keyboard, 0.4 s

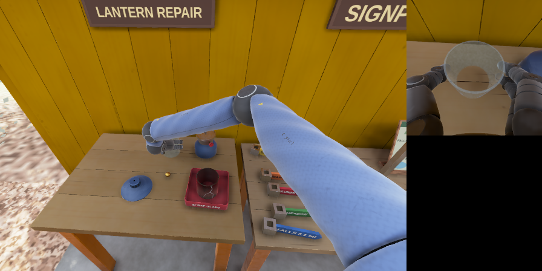R -199 724 818, 7 62 78, 100 0 -8, 100, tips 0 -63 177, 15 59 178, -15 59 178. Camera 800, 0 63 78, 100 0 0

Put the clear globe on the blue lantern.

> r17 q1 x15
